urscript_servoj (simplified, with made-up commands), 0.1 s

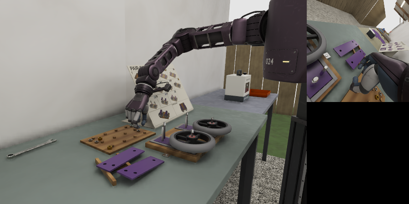R joints 88 56 -119 102 98 -25 -24, 475 -167 72, 0 0 -100, 51 86 1, 14, tips 14 21 91, 14 58 92, 5 36 62, -8 33 55, -18 33 50. Torso joints 709. Base. Camera 527 517 307, -14 -97 -21, -99 14 1
servoj([1.5408, 0.9762, -2.0688, 1.7781, 1.7097, -0.4394, -0.4108])
rq_move(212)
set_thumb([0.014, 0.021, 0.091])
set_index([0.014, 0.058, 0.092])
set_middle([0.005, 0.036, 0.062])
set_ring([-0.008, 0.033, 0.055])
set_little([-0.018, 0.033, 0.050])
set_torso([0.709])
set_base([0.000, 0.000, 0.0000])

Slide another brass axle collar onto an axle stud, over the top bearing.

servoj([1.5448, 0.9719, -2.0727, 1.7813, 1.6989, -0.4382, -0.3966])
rq_move(211)
set_middle([0.005, 0.037, 0.061])
set_little([-0.018, 0.033, 0.049])
set_base([-0.001, -0.008, 0.0297])
